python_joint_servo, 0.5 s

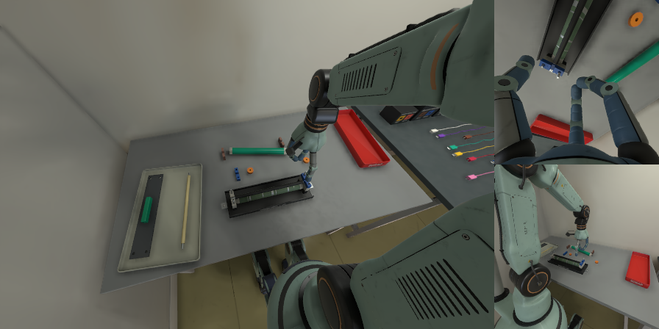R joints 11 -7 122 4 53 -12, 324 -55 142, 0 2 -100, 100 -1 0, 45, tips 0 -76 146, 7 4 146, -7 4 146. Torso joints 153. Base. Head -14 56. Camera 51 193 591, 54 -14 -83, -24 -97 0
arm.servo_j([0.184, -0.120, 2.136, 0.065, 0.931, -0.210])
arm.gripper.move(0.045)
arm.move_thumb(0.000, -0.076, 0.146)
arm.move_index(0.007, 0.004, 0.146)
arm.move_middle(-0.007, 0.004, 0.146)
torso.move(0.153)
base.move(0.000, 0.000, 0.000)
head.move(-0.245, 0.978)

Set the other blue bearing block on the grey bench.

arm.servo_j([0.263, -0.041, 2.239, 0.084, 0.756, -0.310])
arm.gripper.move(0.044)
arm.move_thumb(0.000, -0.075, 0.146)
arm.move_index(0.006, 0.004, 0.145)
arm.move_middle(-0.005, 0.003, 0.145)
